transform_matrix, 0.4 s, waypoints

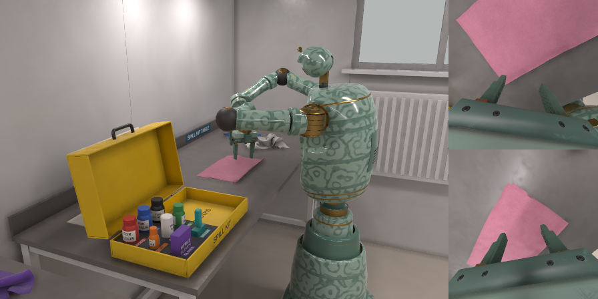R 525 -105 104, 0 1 -100, -70 -71 0, 70. L 411 99 105, 5 1 -100, -69 -73 -5, 70. Base. Camera -253 1681 667, 41 -86 -30, -90 -43 -1
right matrix: 0.715 -0.699 -0.002 0.525 -0.699 -0.715 0.005 -0.105 -0.005 -0.003 -1.000 0.104; gripper: 0.070
left matrix: 0.725 -0.687 0.052 0.411 -0.688 -0.725 0.014 0.099 0.028 -0.046 -0.999 0.105; gripper: 0.070
base: 0.000 0.000 0.000

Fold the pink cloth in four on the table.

right matrix: 0.860 -0.511 0.009 0.568 -0.511 -0.860 0.005 -0.080 0.005 -0.009 -1.000 0.097; gripper: 0.073
left matrix: 0.872 -0.490 0.012 0.412 -0.490 -0.872 0.007 0.083 0.007 -0.012 -1.000 0.096; gripper: 0.075
